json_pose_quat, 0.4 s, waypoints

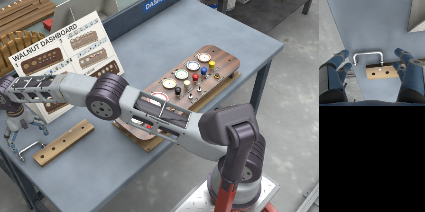R 950 347 52, -4 -1 -100, -10 -99 1, 107, tips 18 -62 147, 18 62 147, -18 62 147, -18 -62 147. Base. Camera 0 625 1184, 46 -48 -74, -72 -69 0
{"arm": {"position": [0.950, 0.347, 0.052], "rotation": [0.006, 0.998, -0.051, -0.020], "gripper": 0.107, "thumb": [0.018, -0.062, 0.147], "index": [0.018, 0.062, 0.147], "middle": [-0.018, 0.062, 0.147], "ring": [-0.018, -0.062, 0.147]}, "base": [0.000, 0.000, 0.000]}

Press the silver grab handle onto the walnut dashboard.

{"arm": {"position": [0.954, 0.355, 0.047], "rotation": [0.003, 0.998, -0.056, -0.018], "index": [0.018, 0.061, 0.147]}}
